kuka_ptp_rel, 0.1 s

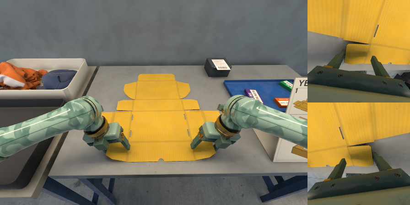R joints 56 54 -66 120 101 -96 88, 390 -188 31, 0 24 -97, 2 -97 -24, 80. L joints 55 45 -66 120 99 -102 100, 386 137 31, 0 -24 -97, 1 -97 24, 77. Torso joints 339. Base. Head 0 46. Camera 146 0 517, 70 0 -72, 0 -100 0

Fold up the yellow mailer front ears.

R: PTP_REL {A1 1.66, A2 -0.79, A3 -0.29, A4 0.63, A5 1.41, A6 -1.35, A7 2.14}
R: GRIP(74.1)
L: PTP_REL {A1 1.47, A2 -0.64, A3 -0.22, A4 0.49, A5 1.37, A6 -0.81, A7 1.64}
L: GRIP(73.9)
